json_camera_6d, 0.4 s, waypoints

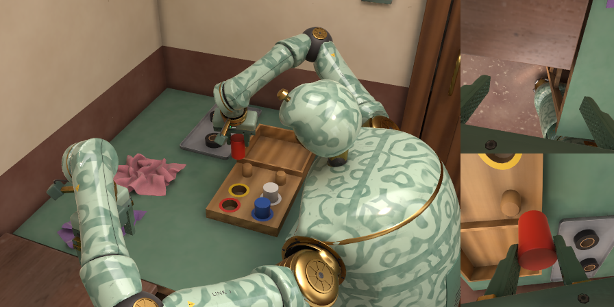R 22 -35 1425, 9 51 86, -98 -11 16, 40. L -231 183 991, 3 80 59, 47 -54 70, 110. Base. Camera 955, -3 -80 -59
{"right": {"position": [0.022, -0.035, 1.425], "rotation": [-0.177, 0.855, -0.487, -0.980, -0.110, 0.164], "gripper": 0.040}, "left": {"position": [-0.231, 0.183, 0.991], "rotation": [-0.884, -0.259, 0.389, 0.467, -0.535, 0.704], "gripper": 0.110}, "base": [0.000, 0.000, 0.000]}

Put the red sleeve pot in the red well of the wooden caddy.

{"right": {"position": [0.002, 0.065, 1.318], "rotation": [-0.183, 0.847, -0.499, -0.978, -0.107, 0.177], "gripper": 0.030}, "left": {"position": [-0.231, 0.183, 0.991], "rotation": [-0.884, -0.260, 0.388, 0.467, -0.535, 0.704], "gripper": 0.110}, "base": [0.000, 0.000, 0.000]}
